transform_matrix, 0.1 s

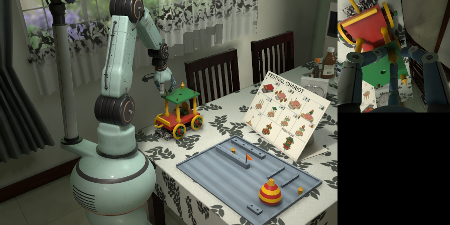R 445 109 220, 26 10 -96, 87 41 28, 31, tips 0 -23 146, 20 12 147, -20 12 147. Base. Camera -853 -871 961, 71 53 -47, 57 -82 -6
matrix: -0.418 0.870 0.263 0.445 0.908 0.408 0.096 0.109 -0.023 0.279 -0.960 0.220; gripper: 0.031; thumb: 0.000 -0.023 0.146; index: 0.020 0.012 0.147; middle: -0.020 0.012 0.147
base: 0.000 0.000 0.000

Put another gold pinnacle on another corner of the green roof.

matrix: -0.418 0.869 0.263 0.445 0.908 0.408 0.096 0.109 -0.023 0.279 -0.960 0.223; gripper: 0.030
